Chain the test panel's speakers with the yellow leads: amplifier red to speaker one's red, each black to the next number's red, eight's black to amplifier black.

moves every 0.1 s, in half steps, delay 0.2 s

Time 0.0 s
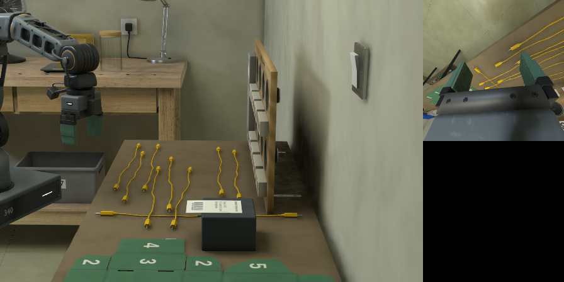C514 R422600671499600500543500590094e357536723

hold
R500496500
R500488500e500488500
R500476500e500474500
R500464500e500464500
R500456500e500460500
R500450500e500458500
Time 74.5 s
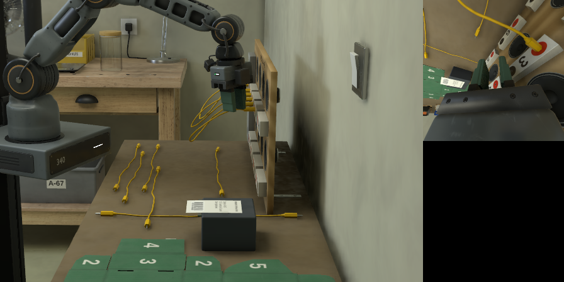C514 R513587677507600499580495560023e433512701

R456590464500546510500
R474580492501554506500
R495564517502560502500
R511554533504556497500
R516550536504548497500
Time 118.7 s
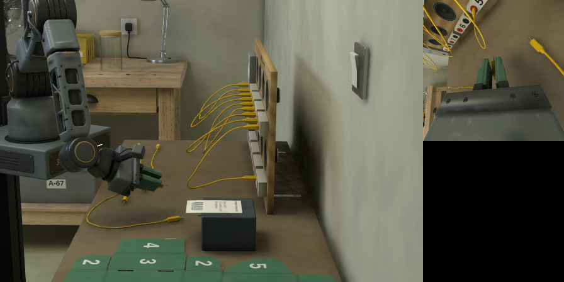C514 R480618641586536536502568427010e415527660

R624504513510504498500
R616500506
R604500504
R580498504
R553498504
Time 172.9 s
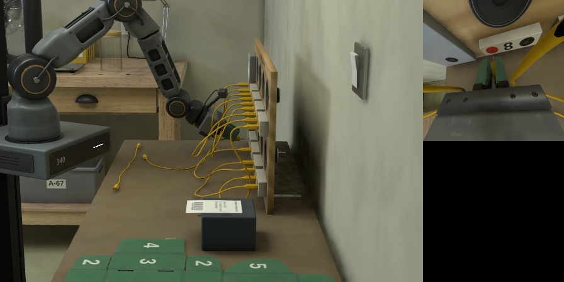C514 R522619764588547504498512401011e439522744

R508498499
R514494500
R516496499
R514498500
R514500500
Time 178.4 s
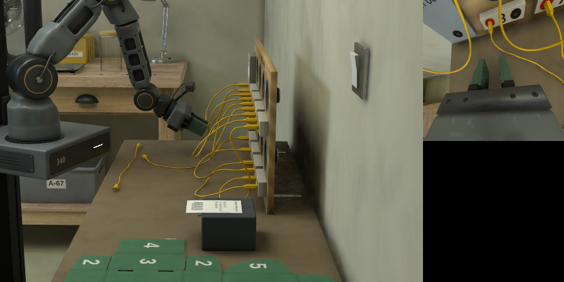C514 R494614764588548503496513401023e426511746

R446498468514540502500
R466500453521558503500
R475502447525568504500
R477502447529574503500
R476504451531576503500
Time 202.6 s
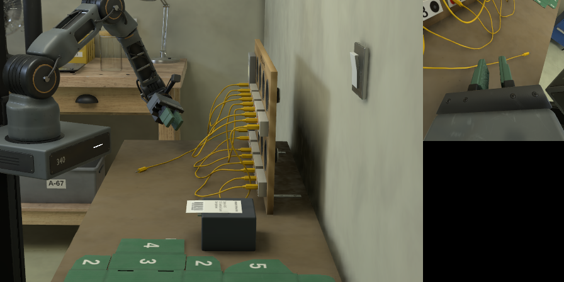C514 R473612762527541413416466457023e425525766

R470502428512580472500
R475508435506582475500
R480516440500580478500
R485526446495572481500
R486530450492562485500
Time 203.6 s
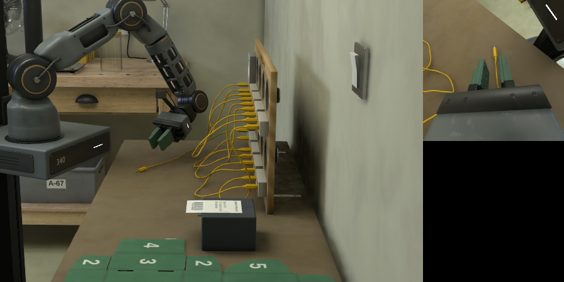C514 R463621733450549429418500558023e442529747

R500500500
R497502496
R487508484
R477516467
R471526458
R471532458502498498500
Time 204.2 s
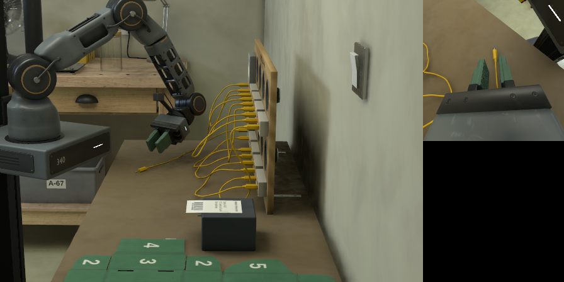C514 R460623730450549429418500557023e442528745

R477536467
R482534477
R492526487
R497518496
R500510500
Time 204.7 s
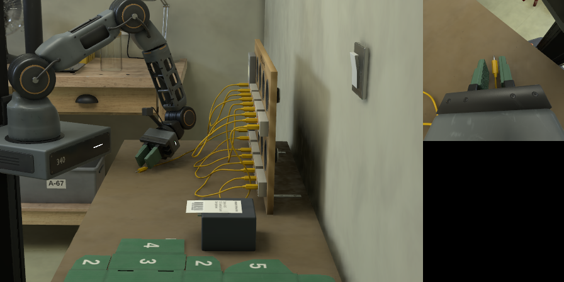C514 R455632722451550429418500557023e445530743

hold
R500504500500500500477
hold
hold
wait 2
R498504500502500502500
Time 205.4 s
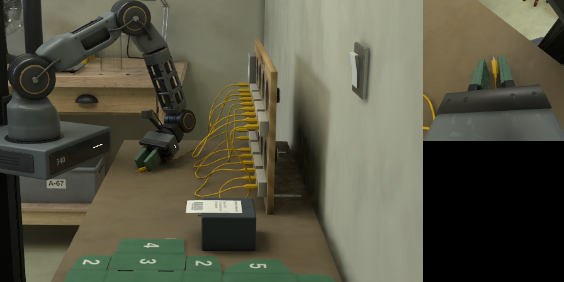C514 R455632722451550428418501557018e445531743

hold
hold
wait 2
R498488500
R501470504502498500500
R516454514504486497500
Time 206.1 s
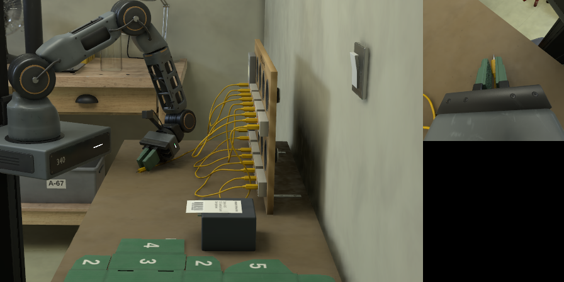C514 R455630722451550429417500556011e445531743

R532450525506470497500
R549460541507452495500
R559472551508440497500
R559482551504432501500
R552486546497428505500
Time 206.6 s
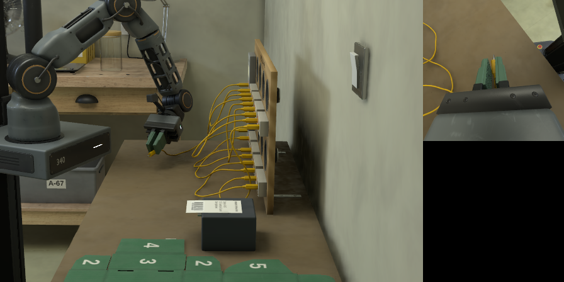C514 R465620730479555420403500526011e436521748

R540492534489428510500
R532496523484430513500
R529498518480432515500
R527500516477434518500
R525504518475434520500
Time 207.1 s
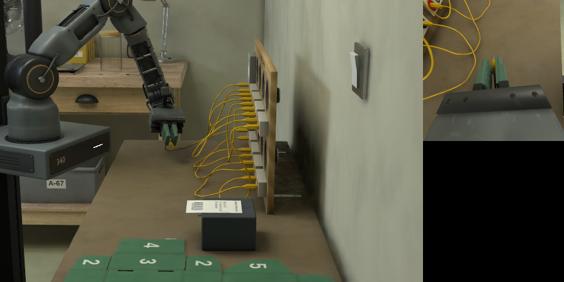C514 R476618740535546418412486455011e429520756

R524504521475434522500
R524504523473434522500
R524504523471436523500
R526504522471438523500
R532502521471438521500
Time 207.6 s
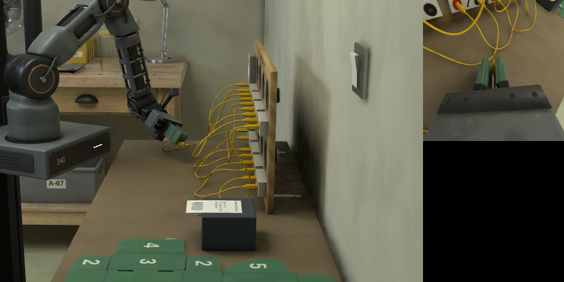C514 R482619745568538438453457422011e427520758

R542502522472444517500
R556504519476454514500
R583504511485472508500
R606502501494488503500
R609500497
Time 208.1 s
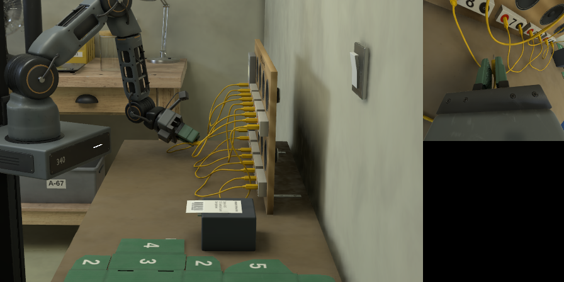C514 R496620750586538465497435424011e432521753

R599498496
R574498496
R550498498
R524498500
R506500499500500500500
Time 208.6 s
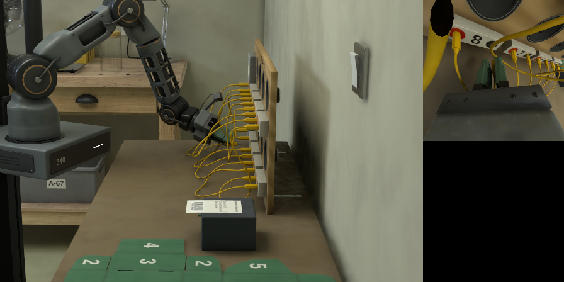C514 R520620750586538466499434425011e440527748

hold
hold
R510498498
R518498497
R518500499
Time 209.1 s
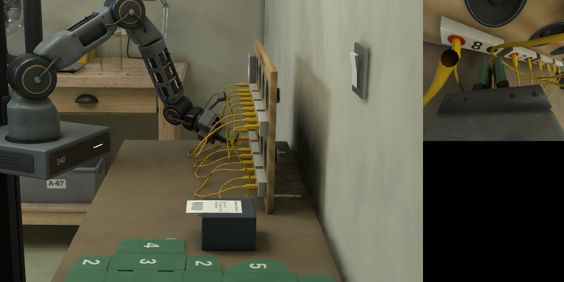C514 R521620750586538466499434425011e441527747

R514500500
R514500502
R520500501
hold
hold
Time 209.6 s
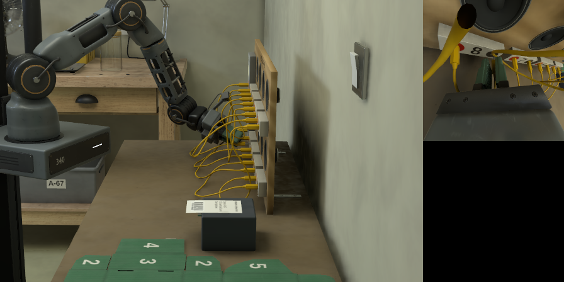C514 R524620749585539465499434425012e442529747

R518498501
hold
hold
hold
R514498502
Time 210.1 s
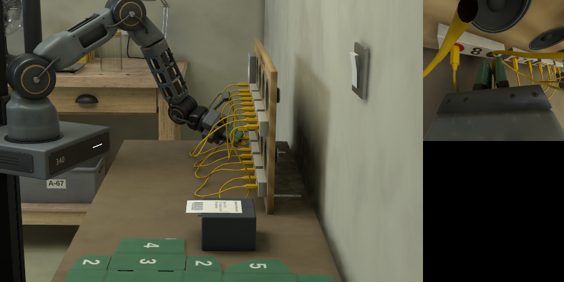C514 R524620749585539465499434425011e442529747

R512498500
R510500500
R509500503
hold
R507500505
R507498505
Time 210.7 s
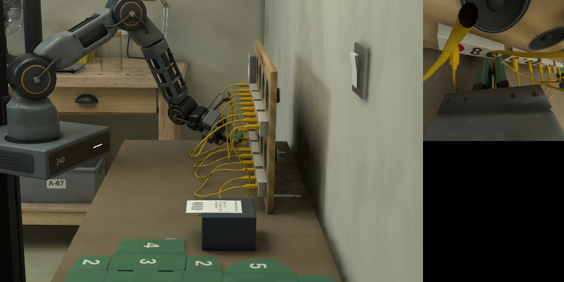C514 R524620749586538465499434425011e442529747

R507496503
hold
R506498497
R506500497502500498500
hold
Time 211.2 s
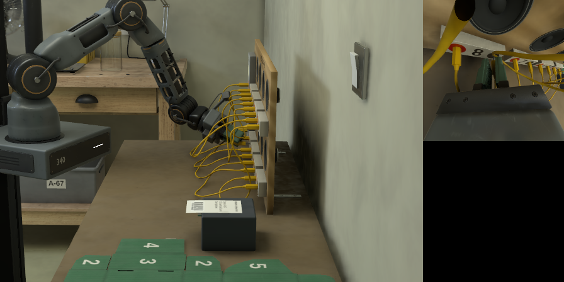C514 R524620750586539466500434424011e442528747

R504500499502500498500
R504498499502498498500
R506498501502496498500
R506498501502496498500
R506498501502494498500
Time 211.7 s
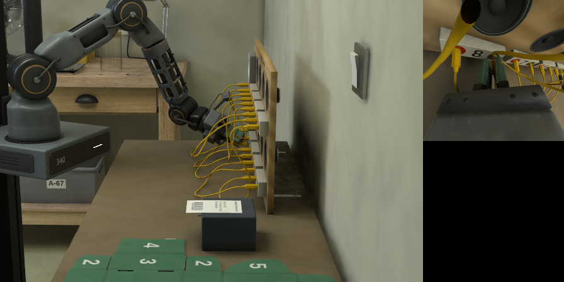C514 R525620750587538468500436423011e442529747

R506498501
R507498503500496498500
R507498503499496496500
R507498503501494496500
R509500503
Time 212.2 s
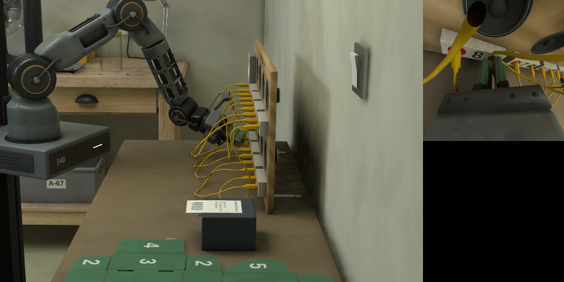C514 R525620750588537470501436423011e442529746

R509500503502496498500
R509498503500496498500
R509498503500494498500
hold
R500500500500502500500
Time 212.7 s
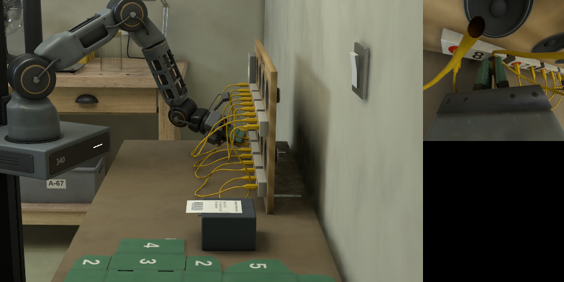C514 R526620750589536473503436423011e443529746

hold
hold
hold
hold
R510500500
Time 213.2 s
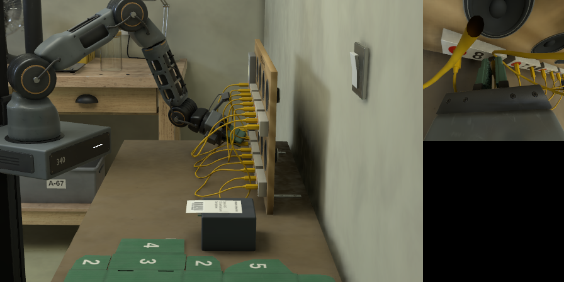C514 R526620750589536472502436423011e443529746

R518500499
R526500500
R526502500
R514500500
R508500501
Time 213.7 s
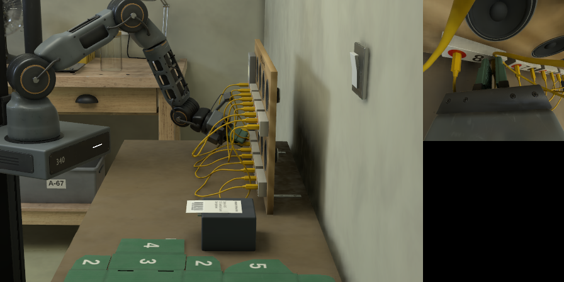C514 R527620750589536471502436424011e443530746

R506500501
hold
hold
R504500499500498500512
R502500500
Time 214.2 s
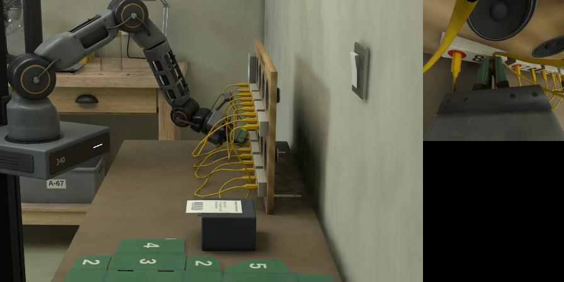C514 R527620750589536472502436423011e443530746

hold
hold
hold
hold
hold
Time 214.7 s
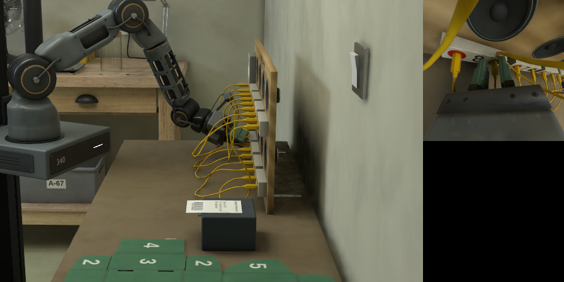C514 R527620750589536472502436423023e443530745

hold
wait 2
R486496504
R469492509
R443490513
R425488514
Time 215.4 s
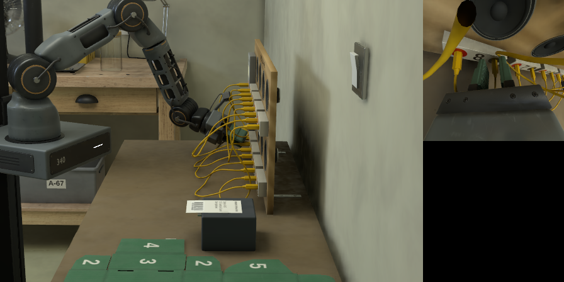C514 R524619751589536472502436423023e442528746

R405490511
R394494507
R389496505
R391496503500500500532
R407484501
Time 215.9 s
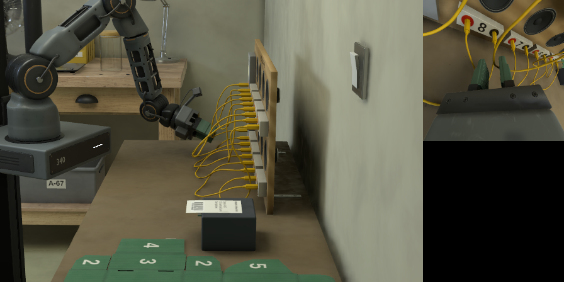C514 R495617754589536473503436423023e431519752

R423468500
R439450500
R453436499
R467440497
R479456497
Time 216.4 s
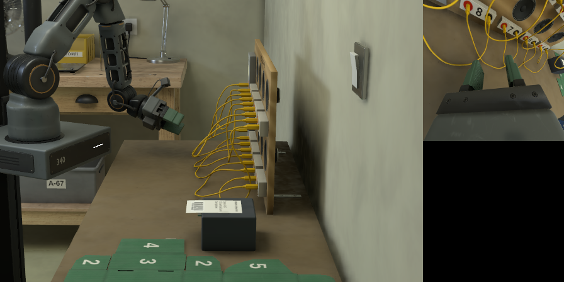C514 R478607754589536473503436423053e416507751

R490478500
hold
hold
hold
hold
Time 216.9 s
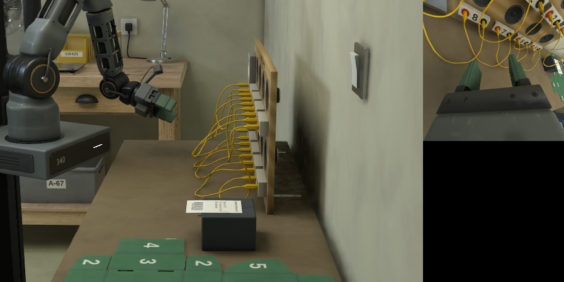C514 R475601754589536473503436423055e411503747

hold
hold
hold
hold
hold
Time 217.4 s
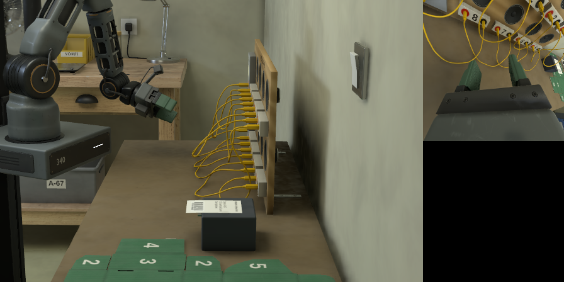C514 R475601754589536473502436423055e411503747

hold
hold
hold
hold
hold
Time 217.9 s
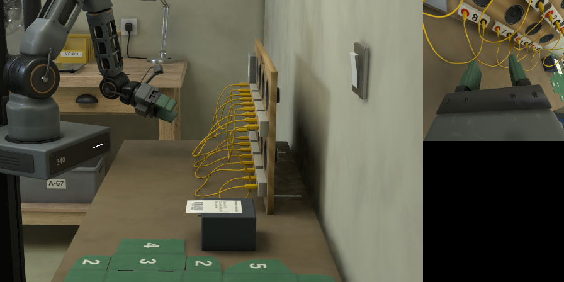C514 R475601754589536473502436423055e411503747

done
